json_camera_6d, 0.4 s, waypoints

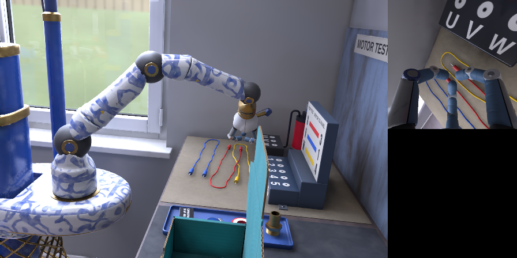R 188 36 1351, 4 61 79, -16 79 -59, 14, tips 0 -16 133, 13 7 132, -13 7 132. Base. Camera 496, 6 -95 -31
{"arm": {"position": [0.188, 0.036, 1.351], "rotation": [0.987, 0.105, -0.124, -0.158, 0.789, -0.594], "gripper": 0.014, "thumb": [0.000, -0.016, 0.133], "index": [0.013, 0.007, 0.132], "middle": [-0.013, 0.007, 0.132]}, "base": [0.000, 0.000, 0.000]}

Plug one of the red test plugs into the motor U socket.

{"arm": {"position": [0.187, 0.040, 1.349], "rotation": [0.987, 0.108, -0.123, -0.161, 0.778, -0.608], "gripper": 0.022, "thumb": [0.000, -0.019, 0.133], "index": [0.017, 0.010, 0.132], "middle": [-0.017, 0.009, 0.132]}, "base": [0.000, 0.000, 0.000]}
